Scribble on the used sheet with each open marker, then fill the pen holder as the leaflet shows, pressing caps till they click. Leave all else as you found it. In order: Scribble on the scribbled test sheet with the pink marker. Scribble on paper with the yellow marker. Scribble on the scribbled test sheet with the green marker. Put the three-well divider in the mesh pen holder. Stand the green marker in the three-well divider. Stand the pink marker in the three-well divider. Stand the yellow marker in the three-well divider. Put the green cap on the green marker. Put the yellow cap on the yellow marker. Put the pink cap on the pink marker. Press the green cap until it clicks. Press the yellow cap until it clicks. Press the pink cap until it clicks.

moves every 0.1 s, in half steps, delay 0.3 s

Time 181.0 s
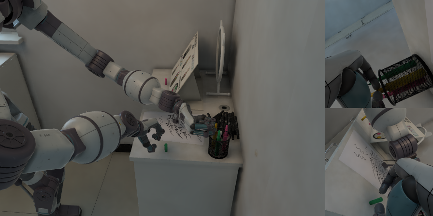C535 R492698478542591500535484592012t524535633i526581635m508554593e414601363 L553681483598506480519508598000t524456634i527430635m509445580e417661590

Lt500503500i499496500m500500501
Lt500507500i499493500m500501507
Lt500507500i499492500m500500507
Lt500504500m500500508
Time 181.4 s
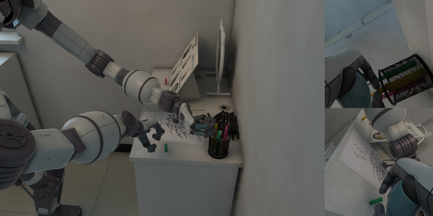C535 R492698478542591500535484592012t524535633i526581635m508554593e414601363 L553681484598506480519508598000t524457633i527428635m509445580e417661590

Lm499500506
Lm499500505
hold
Lm500500502
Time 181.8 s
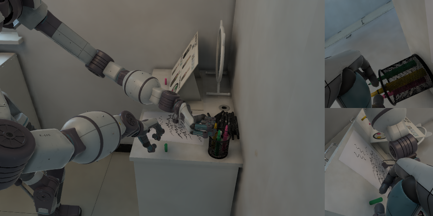C535 R492698478542591500535484592012t524535633i526581635m508554593e414601363 L553681484598506480519508598009t524463633i526421635m509446589e417661590

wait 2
R522506509
R543512517499498502500
R548520520
R543524517
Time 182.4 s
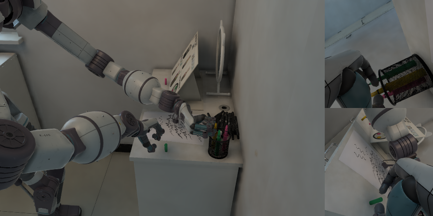C535 R493698478542591500535484592012t524535633i526581635m508554593e416601364 L553681483598506480519508598010t524463633i526420635m508446593e417661590

R524528509
R508526502
R498516499
hold
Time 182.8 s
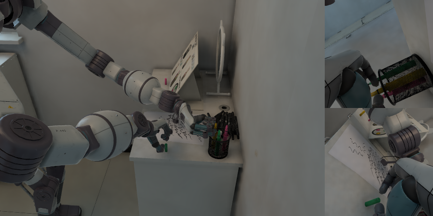C535 R503704482541591500534484593012t524535633i526581635m508554593e423603370 L553681484598506481519509598010t524463633i526420635m508446593e417661590

hold
Rt500501501i500498500
Rt501504500i501495500
hold
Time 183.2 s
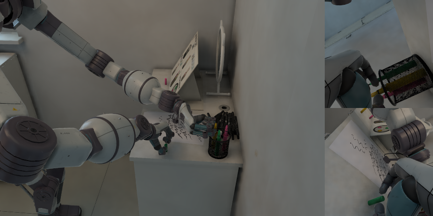C535 R503706482541591500535484592012t524535633i526581635m508554593e423605371 L553681483598506480519508598010t524463633i526420635m508446593e417661590

Ri500495500
Rt500502500i500495500
Ri501495500
Rt500502500i501495500
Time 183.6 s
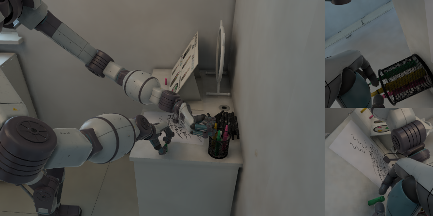C535 R503706482541591500535484592007t524539633i527577635m508554593e423605371 L553681484598506480519508598010t524463633i526420635m508446593e417661590

Rt500503500i501495500
Rt499504500i500495500
Rt499500500i500499499
Rt500502499i500498498m500500499
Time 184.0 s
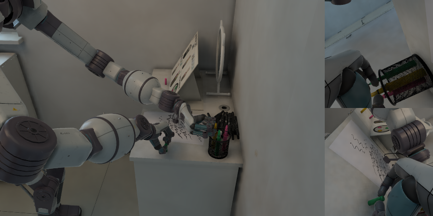C535 R503706482541591500535484592001t524541633i527571636m508554593e423605371 L553681484598506480519508598010t524463633i526420635m508446593e417661590

Rt501505497i501495496m501499496
Rt501506497i501494497
Rm500500496
Rt501506498i501494498m500500496
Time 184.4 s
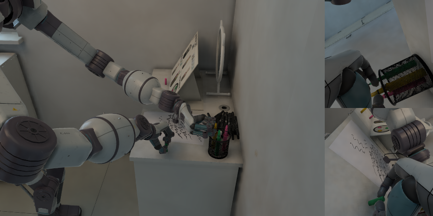C535 R503706482541591500535484592000t524541633i527570635m508554592e423605371 L553681484598506480519508598010t524463633i526420635m508446593e417661590

Rt501507498m500500496
Rm500500496
Rm500500496 L496498501t501502500i500498500
L475488507
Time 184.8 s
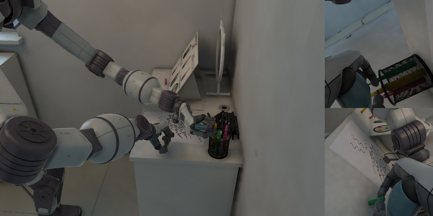C535 R503706482541591500535484592000t524542633i527569635m509554587e423605371 L553681484598506480519508598010t524463633i526420635m508446593e417661590

Ri501494497m500500496 L453478520498496501500t500501500i500499500
R500500500 L442476542491486508500
L444480563485478515500
Rm500502498 L447480574485474516500
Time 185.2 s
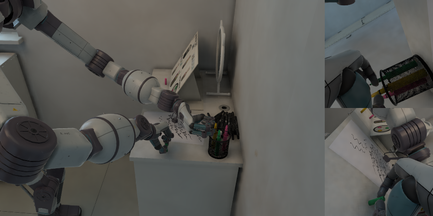C535 R503706482541591500535484592000t524543633i527569635m509554582e423605371 L550679485598506481518509598012t525465633i526419636m508446593e414661595

R500496500 L449480577484472518500
R502476501 L449482577482472518500
R502450501496500501500 L451482577483472516500e429524529
R504430501482498503500e527434501 L451482577485470516500e432520526
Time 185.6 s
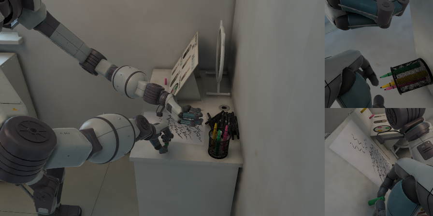C535 R503706482541591500535484592000t524543633i527569635m509556579e422605371 L536675502598518499498521598012t524464633i526419636m508446593e400666607

R510418501471496506500e538428511 L452484580484470518500e432520520
R512416503464494508500e548422522 L450490579484470518500e432522513
R512414503462494510500 L452494580484470518500
R521408500464494510500 L452498578484470518500
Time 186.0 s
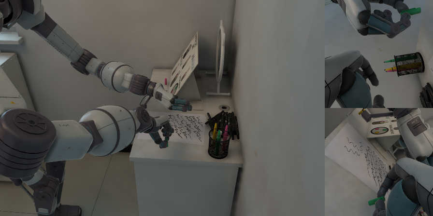C535 R504694481541591493534492594000t524543633i527569635m509556579e427593371 L526672517594531513477530593012t524464633i526419636m508446593e385670615

R532408497466492509500 L454504578484470518500
R555418491479490508500 L454508580484470518500
R577434487496488507500e521444521 L454512580484470518500
R593460481513488504500e507474506 L454516578484470518500
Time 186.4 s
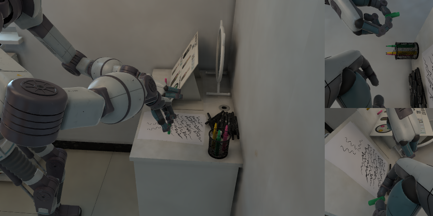C535 R508675480537589472529518594000t524543633i527569635m509556579e437576377 L514672535584547528454536581012t524464633i526419636m508446593e371673618

R597482480527488500500e497508497 L454522578484470520500
R596496478534488497500 L456526581486470521500
R594500477537490496500 L456530581486470519500
R594508477537490496500 L455536583486470519500
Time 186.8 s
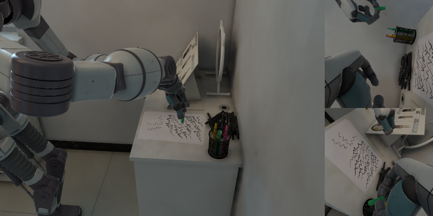C535 R524663478537590476519518597000t524543633i527569635m509556579e439570380 L503676554569562537433537564012t524464633i526419636m508446593e358675620

R593510479535490495500 L455540585484470520500
R577518485524494497500 L457542585484470520500e456498508
R557524491 L457542585486470521500e460496509
R532516499 L455542585486470519500e461496505
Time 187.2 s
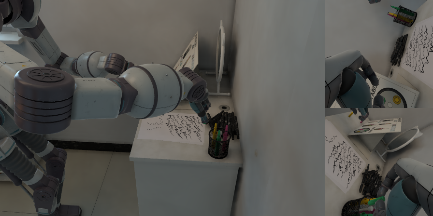C535 R545663474539592503511492599000t524543633i527569635m509556579e439586381 L492683571551576541416532544012t524464633i526419636m508446593e347675621

L456540581486470519500
R498502499 L462534568487476515500
L473524549492482512500
L488514528496490507500
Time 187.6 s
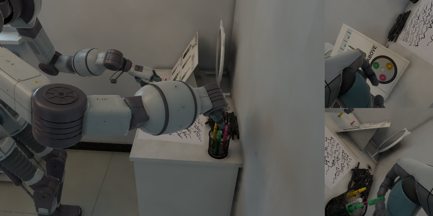C535 R556666473540591511509484598000t524543633i527569635m509556579e441593386 L481693590530587540405523521012t524464633i526419636m508446593e338674624

Rt502507497
hold
hold
R498506501501500498500
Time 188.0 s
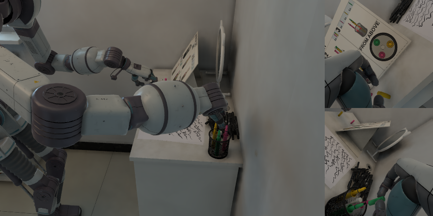C535 R555666473540591511510484598000t524543633i527569635m509556579e441593385 L475697598520591537402517510012t524464633i526419636m508446593e335673624

R496512505501500496500
R497516503
R499516502
R502520501e503504505
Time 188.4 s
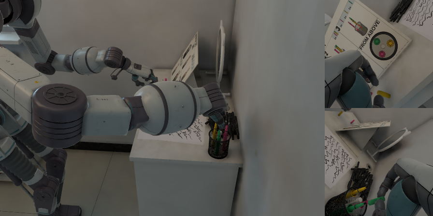C535 R555667473541590511509484598000t524543633i527569635m509556579e441594385 L475697598520591537402517510012t524464633i526419636m508446593e335673624

R500526500
R500526500
R500528500
R500518500
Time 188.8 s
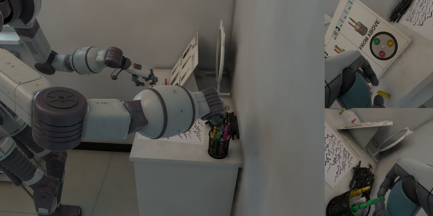C535 R555672474542590511509484598000t524543633i527569635m509556579e441596386 L476697598520591537402517510012t524464633i526419636m508446593e335673624

hold
hold
hold
Rt501505498i501496498
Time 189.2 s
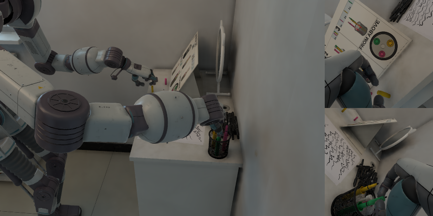C535 R555675474542590511509484598000t524543633i527569635m509556579e441598387 L476697598519591537402517510012t524464633i526419636m508446593e335673624

Rt500502499i500498499
Rt500499500i500501500
hold
Rt500499500i500501500
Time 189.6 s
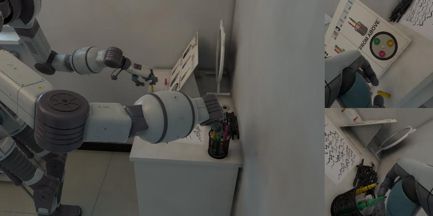C535 R555675474542590511509484598000t524543633i527569635m509556579e441598387 L476697598520591537402517510012t524464633i526419636m508446593e335673624

Rt500499500
Rt500497500i499503500
Rt500493500i499509499m500499504
Ri499509499m500498508
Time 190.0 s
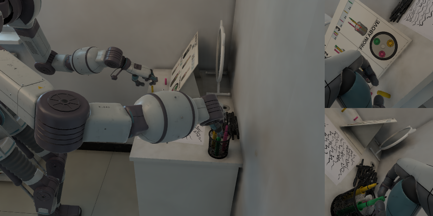C535 R555675474542590511509484598002t524541633i527571636m509556579e441598387 L476697598520591537402517510012t524464633i526419636m508446593e335673624

Rt500497500i499506500m500498509
Rt500501500m500499509
Rm500500506
Rm500501504
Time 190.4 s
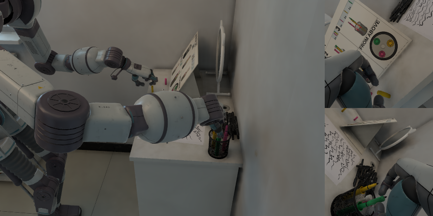C535 R555675474542590511509484598011t524535633i526579635m509554584e441598387 L476697598520591537402517510012t524464633i526419636m508446593e335673624

hold
hold
Rm500500501 L515508515
L530518527501500502500
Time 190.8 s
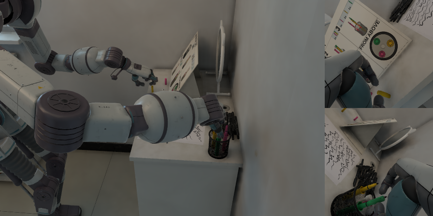C535 R555675474542590511509484598011t524536633i526580635m509554592e441598387 L476697598520591537402517510012t524464633i526419636m508446593e335673624

L533524530
L526526526
L514528517
L505526506
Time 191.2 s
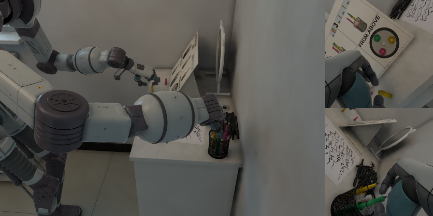C535 R555675474542590511509484598010t524536633i526580635m509554593e441598387 L480700603518591538402516510012t524464633i526419636m508446593e339673625

L501514498
L498504499
hold
Lt500498500i500502500
